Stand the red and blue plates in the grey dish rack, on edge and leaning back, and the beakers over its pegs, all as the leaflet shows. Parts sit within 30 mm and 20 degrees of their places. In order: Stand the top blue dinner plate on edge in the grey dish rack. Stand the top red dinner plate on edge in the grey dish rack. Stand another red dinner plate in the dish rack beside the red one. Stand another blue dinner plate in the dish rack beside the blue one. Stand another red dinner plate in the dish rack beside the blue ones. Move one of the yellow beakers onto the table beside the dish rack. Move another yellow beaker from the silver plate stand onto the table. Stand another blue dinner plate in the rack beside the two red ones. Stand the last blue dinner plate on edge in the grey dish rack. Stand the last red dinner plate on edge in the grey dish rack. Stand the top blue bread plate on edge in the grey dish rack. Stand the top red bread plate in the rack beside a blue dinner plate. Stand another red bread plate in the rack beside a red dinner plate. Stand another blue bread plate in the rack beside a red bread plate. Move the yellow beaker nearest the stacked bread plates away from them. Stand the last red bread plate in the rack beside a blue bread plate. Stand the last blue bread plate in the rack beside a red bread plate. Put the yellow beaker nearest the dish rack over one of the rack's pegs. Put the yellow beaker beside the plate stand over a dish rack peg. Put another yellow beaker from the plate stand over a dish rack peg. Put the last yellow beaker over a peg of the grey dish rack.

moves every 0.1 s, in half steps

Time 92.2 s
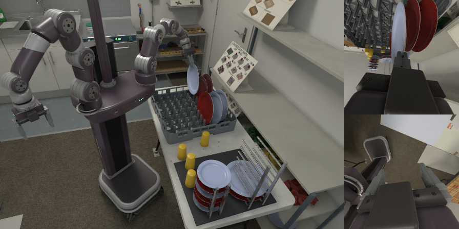C540 R369665410500600500430500428094e397572461 L544695616534580451590488541004e496615591

hold
L498516496492500494500
L501538496488498489500
L501560498490498493500
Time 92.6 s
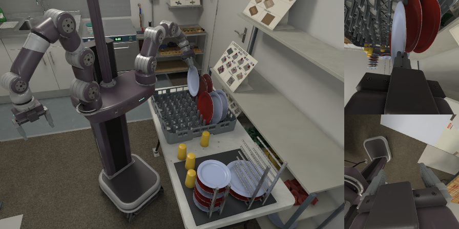C540 R369665410500600500430500428094e397572461 L544700616537576447589486543004e496619593

L504572501496498502500
L506572499498498506500
L507562500498500506500
L507546500498500506500
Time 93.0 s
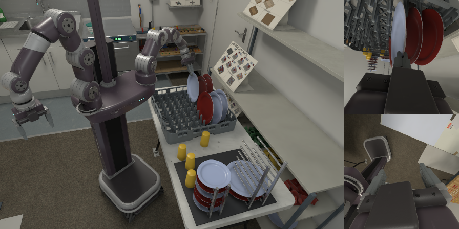C540 R369665410500600500430500428094e397572461 L545715616534576445590491543004e498630597

L506532499498500506518
L504516498
hold
hold
hold
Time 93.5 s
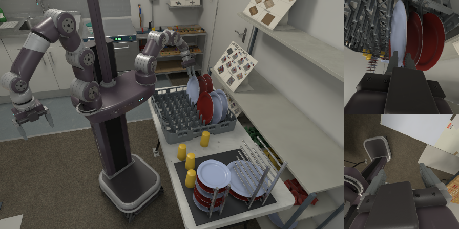C540 R369665410500600500430500428094e397571461 L546718616533577445590493543022e500635598

hold
L490474515
L485450526500498500500
L507432512492488502500
